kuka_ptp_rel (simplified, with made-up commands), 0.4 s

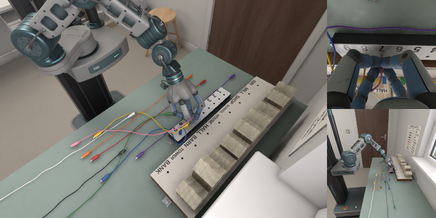R joints 61 -101 47 94 24 13 -12, 622 82 798, 54 -7 -84, 65 67 36, 7, tips 0 -10 152, 8 0 151, 0 16 155, -16 0 156. Torso joints 553. Camera 841 -270 1404, -43 41 -80, 74 68 -5

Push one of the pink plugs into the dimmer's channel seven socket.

PTP_REL {A1 -0.50, A2 0.72, A3 1.63, A4 -0.41, A5 -0.41, A6 -0.79, A7 0.41}
GRIP(0.0)
